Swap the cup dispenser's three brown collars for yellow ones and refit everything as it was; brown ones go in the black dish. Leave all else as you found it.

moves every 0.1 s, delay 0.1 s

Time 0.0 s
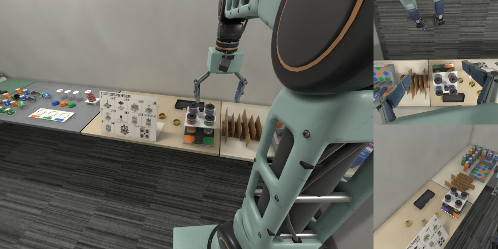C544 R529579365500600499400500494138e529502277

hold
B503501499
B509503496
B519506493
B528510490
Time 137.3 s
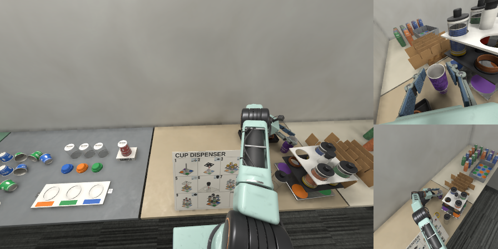C544 R655662389585542468465500406068e561586345

hold
hold
R495491501
R489483503500501500508
R481480504501503500500
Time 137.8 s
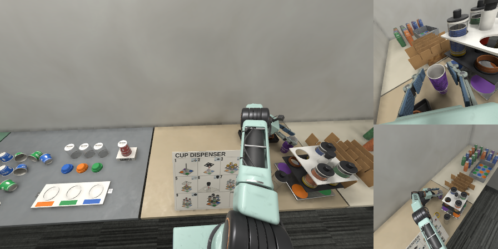C544 R655660389585542468465500406068e560584345

R474483501501505501500
R464490493500509501500
R456499485500512501500
R455508477500513500500
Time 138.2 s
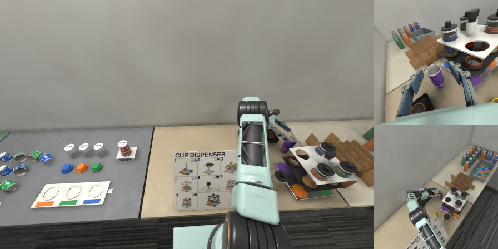C544 R643653389582543463458500409076e555578346

R459512470499514500500
R470513467499513500500
R483512468500512500500
R498510473500509500500
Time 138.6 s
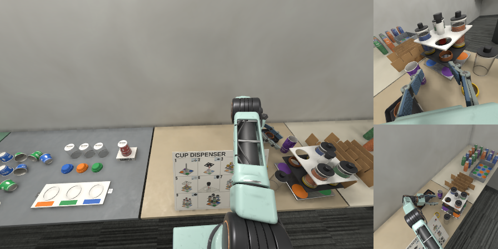C544 R627657378574543448442500418076e550576347

R509508477499506500500
R516506481
R519506483
R520505483
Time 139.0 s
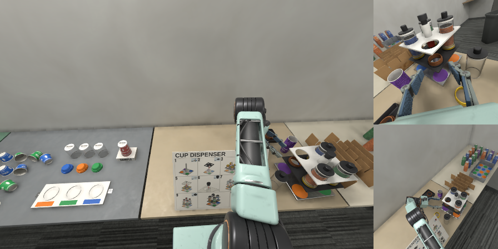C544 R628661367569542441435500424076e553575346

R520505483e506497498
R520504484
R519503484
R517502486
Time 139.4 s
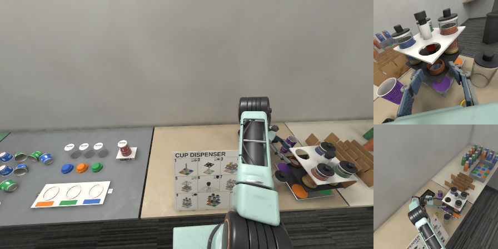C544 R637663360569542441435500424076e556574345

R512502490
R506501494
hold
hold
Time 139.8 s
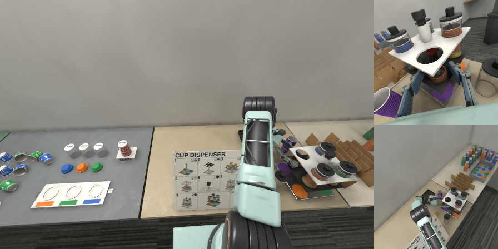C544 R643664355569542441435500424076e559573344

hold
R500501500
R500502500500500500477
hold
hold
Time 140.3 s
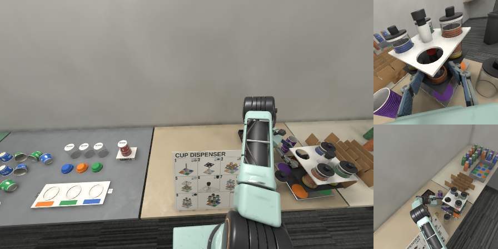C544 R643664355569542441435500424074e559573344

hold
hold
hold
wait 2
R500498500
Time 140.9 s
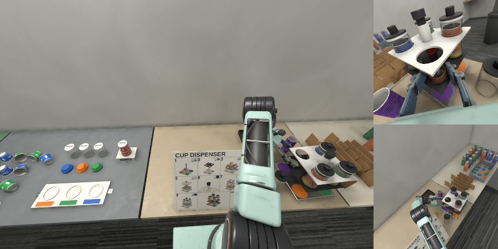C544 R643664355569542441435500424058e559573344

R500496500
R500495500
R499495501
R493496505
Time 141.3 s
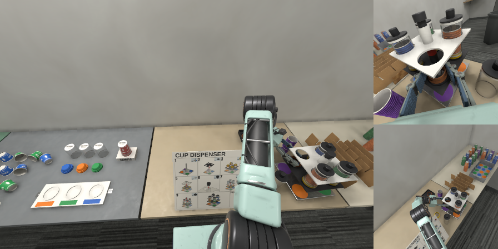C544 R643662356569542441435500424058e559572344

R486497511
R480497518
R476497521
R474498521
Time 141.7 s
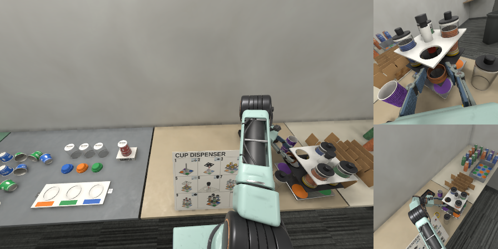C544 R637661360569542441435500424058e556572345

R474497522
R475497521
R477498521500499500500
R480500522501494501500
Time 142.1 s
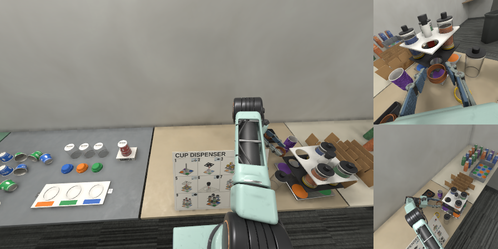C544 R626660369569542441435500424058e551575347

R485501524502488503500
R490503529503485504500
R495507535503484504500
R498510539502483505500
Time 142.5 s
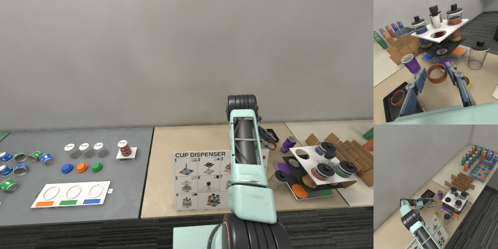C544 R619661382576547455449500414058e546573348

R500511541502482505500
R503511540503482505500
R504512540502482505500
R505513539501483505500
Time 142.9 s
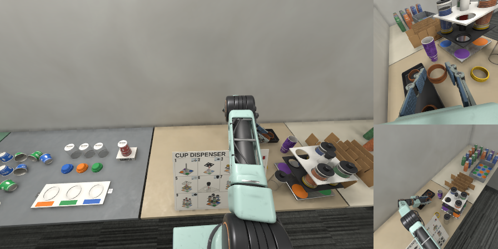C544 R620666399581554477473500404058e545574348

R506514537501483504500
R506514532501484504500
R505512524501486504500
R505510515501490503500
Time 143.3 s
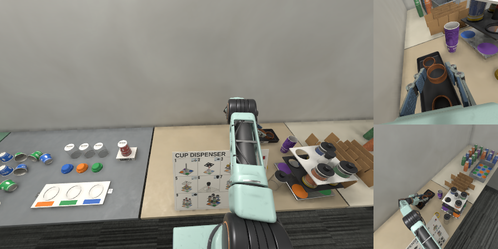C544 R622671414581559497496499400058e547578348

R503507507501493502500
R501504502
R500500500500499501500
hold
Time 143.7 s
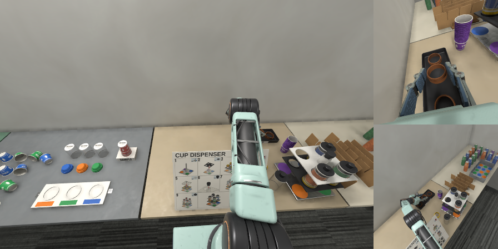C544 R623674417579561504505500400058e549577348

hold
R502507500
R503513501
R503518501
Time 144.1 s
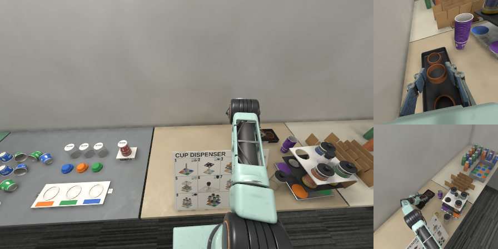C544 R623676417578562504505500400058e549577348

R501518501
R500516500
R500512500
R500506500
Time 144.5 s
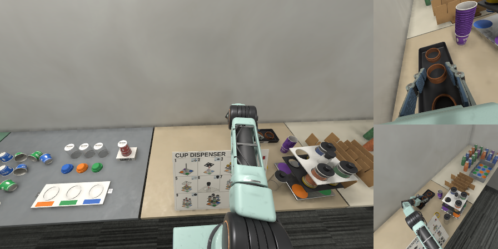C544 R624683417579562504505500400058e550585348

hold
R500500500
hold
R500500500500500500510
R500500500500500500507
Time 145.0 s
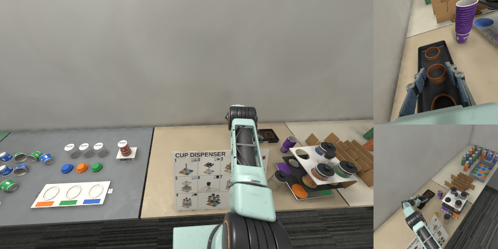C544 R624684417579562504505500400058e550586348

hold
hold
hold
hold
R499491500
